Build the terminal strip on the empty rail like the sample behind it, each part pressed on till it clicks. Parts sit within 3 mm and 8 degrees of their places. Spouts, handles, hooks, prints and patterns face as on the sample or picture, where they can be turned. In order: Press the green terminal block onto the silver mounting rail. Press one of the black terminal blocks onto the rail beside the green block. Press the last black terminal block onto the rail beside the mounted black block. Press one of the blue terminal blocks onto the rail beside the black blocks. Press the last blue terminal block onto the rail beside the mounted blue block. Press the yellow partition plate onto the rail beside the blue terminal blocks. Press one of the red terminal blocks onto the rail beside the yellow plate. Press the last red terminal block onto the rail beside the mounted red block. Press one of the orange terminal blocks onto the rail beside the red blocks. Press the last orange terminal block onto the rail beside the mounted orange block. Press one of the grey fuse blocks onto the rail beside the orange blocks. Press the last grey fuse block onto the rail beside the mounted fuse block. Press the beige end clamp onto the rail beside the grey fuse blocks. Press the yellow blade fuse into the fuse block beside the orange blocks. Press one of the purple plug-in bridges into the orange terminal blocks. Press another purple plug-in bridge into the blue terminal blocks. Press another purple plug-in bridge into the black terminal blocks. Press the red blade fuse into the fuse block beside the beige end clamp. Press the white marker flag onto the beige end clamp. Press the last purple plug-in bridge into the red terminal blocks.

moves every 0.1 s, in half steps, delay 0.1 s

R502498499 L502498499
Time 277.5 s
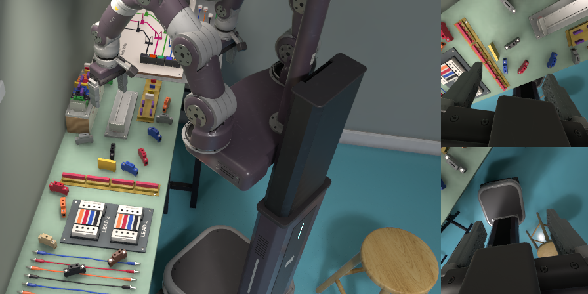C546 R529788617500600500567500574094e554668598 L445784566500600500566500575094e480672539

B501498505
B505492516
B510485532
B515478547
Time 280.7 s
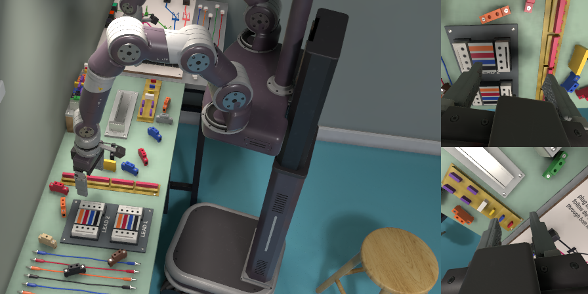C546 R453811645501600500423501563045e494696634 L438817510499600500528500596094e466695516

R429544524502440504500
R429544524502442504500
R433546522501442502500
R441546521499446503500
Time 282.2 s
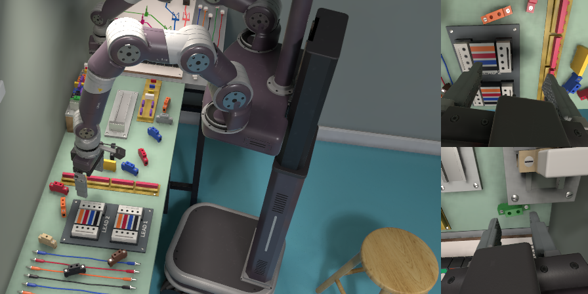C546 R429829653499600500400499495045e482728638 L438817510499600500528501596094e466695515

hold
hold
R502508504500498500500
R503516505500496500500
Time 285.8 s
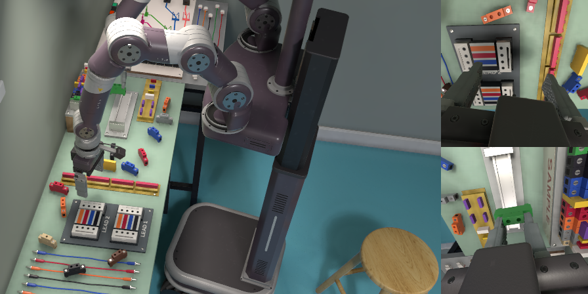C546 R446814608500600501400500505029e490702611 L438816510499600500528501596094e466695515

R517534422498506501500
R513526451
R509514478
hold
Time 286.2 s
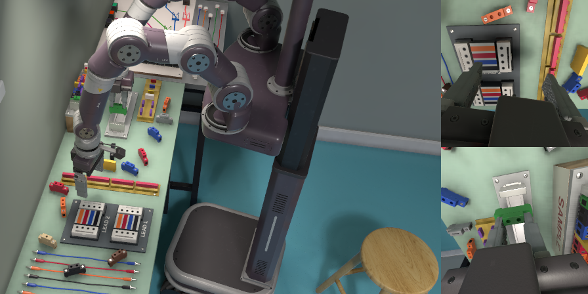C546 R448819596500600500400500507029e489705605 L438816510499600500528501596094e466695516

hold
hold
R499506503
R497516504
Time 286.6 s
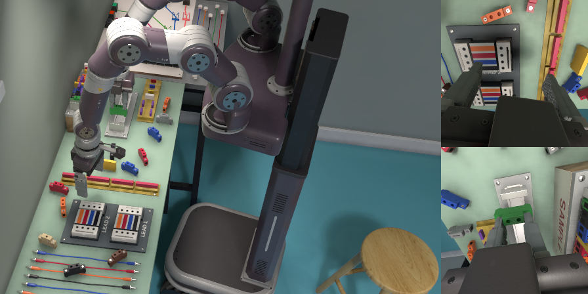C546 R448820596500600500400500507029e489706604 L438816510499600500528501596094e466695516

R497526504
R499532503
R500532500
R501530497
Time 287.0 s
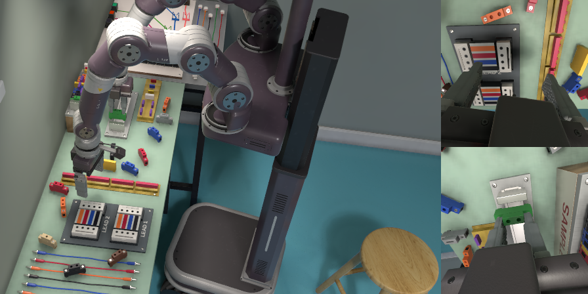C546 R448826596500600500400500507029e487710604 L438816510499600500528501596094e466695515

R503526496
R504522498
R502516499
R503514501
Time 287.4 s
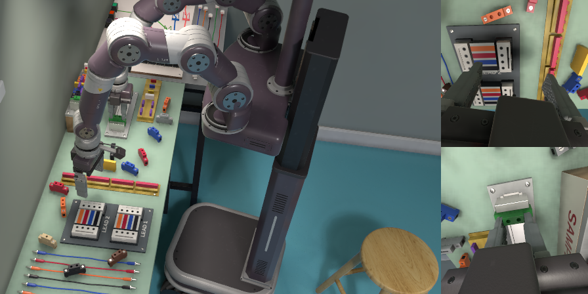C546 R447832596500600500400500507029e486716603 L438816510499600500528501596094e466695515

R503514501
R503514501
R503516501
R503520501
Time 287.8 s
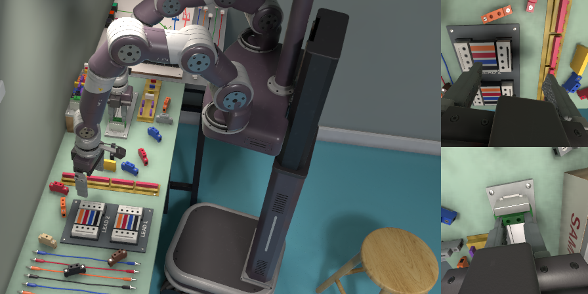C546 R447833596500600500400500507029e486718603 L438816510499600500528501596094e466695516

R503526501
R503528501
R504522503
R504514503
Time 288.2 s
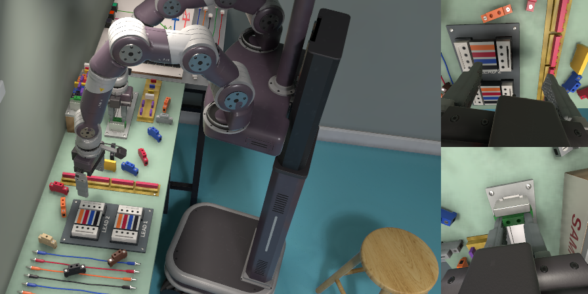C546 R447834595500600499400500507029e485719603 L438816510499600500528501596094e466695516

R504502503
R503494501
R503492501
R503492501500500500500
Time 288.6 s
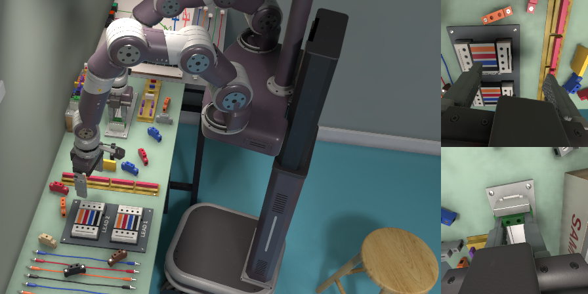C546 R447834595500600500400500507029e486718603 L438817510499600500528500596094e466695515

hold
hold
R503498501
hold
hold
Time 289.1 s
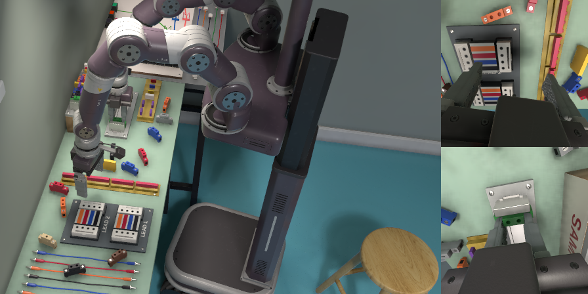C546 R447834595500600500400500507029e486718603 L438816510499600500528501596094e466695515

hold
R503498501500500500510
R503498501500500500508
hold
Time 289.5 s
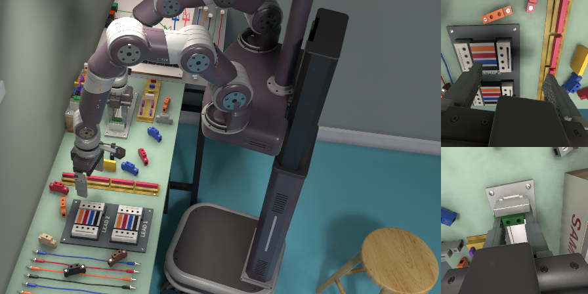C546 R447834595500600500400500507039e486718603 L438816510499600500528501596094e466695515

R504488503
R503474501
R502466495500512500500
R502466486500528500500
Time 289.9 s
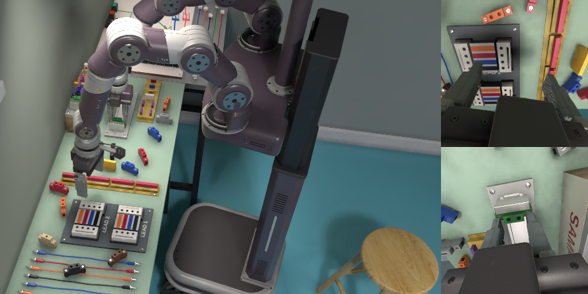C546 R448831595500600500400500507037e486716603 L438816510499600500528501596094e466695515

R501474475500542500500
R500484464500550500500
R498490456500554500500
R497494454500556500508
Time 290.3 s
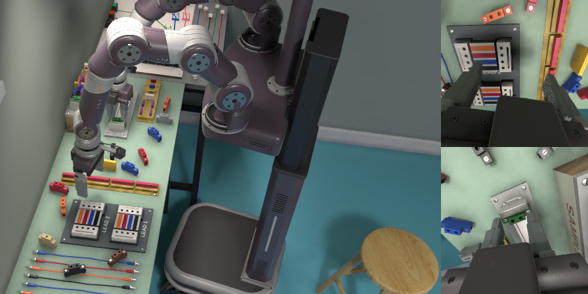C546 R447826589500600500408500539037e488712599 L438816510499600500528501596094e466695515

R498498456500556500500
R498500456498556501500
R499500458498556501500
R499502458500556500500
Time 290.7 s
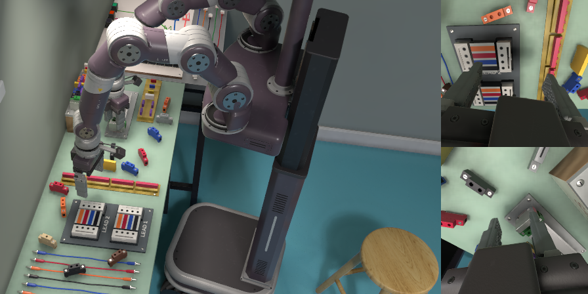C546 R446826580500600500428500569045e488714594 L438816510499600500528501596094e466695516

R496502457500556500500
R498504456498556501500
R499506458498554501500
R498506461498554501500
